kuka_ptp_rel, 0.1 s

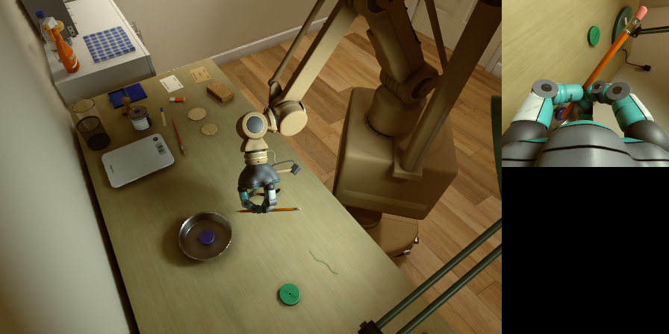R joints -39 37 147 47 79 -48, 355 461 882, -30 68 -67, 26 73 63, 4, tips 0 -15 109, 9 5 110, -10 5 110. Torso joints 22. Camera 236 893 1608, 20 -60 -77, -96 -27 -4

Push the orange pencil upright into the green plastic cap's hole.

PTP_REL {A1 -1.51, A2 2.03, A3 1.47, A4 5.68, A5 -1.41, A6 6.50}
GRIP(0.0)
